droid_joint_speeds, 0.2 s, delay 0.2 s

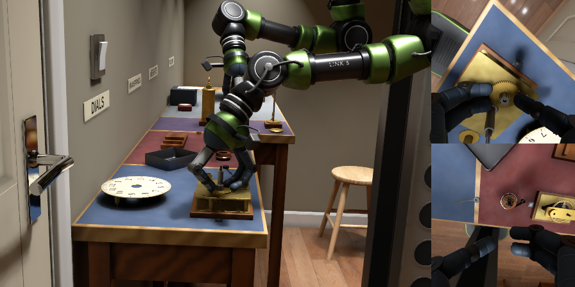R joints -10 -18 120 39 -102 100, 320 -113 142, -4 -4 -100, 17 -98 3, 17, tips 0 -17 130, 12 16 131, -12 16 131. L joints 4 -25 108 -22 -45 -143, 369 270 45, 7 -1 -100, 87 49 5, 26, tips 0 22 129, 12 -21 131, -12 -21 131. Torso joints 816. Base. Camera 417 1187 349, -4 -97 -23, -100 3 3

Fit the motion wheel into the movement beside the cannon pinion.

[0.00, 0.00, 0.00, 0.00, 0.00, 0.00, 0.87, 0.000, 0.000, 0.000, 0.000, 0.000, 0.000, 0.000, 0.000, 0.000, 0.00, 0.00, 0.00, 0.00, 0.00, 0.00, 0.83, 0.000, 0.011, 0.001, 0.000, -0.007, 0.004, 0.000, -0.016, 0.008, 0.000, 0.000, 0.000, 0.00]
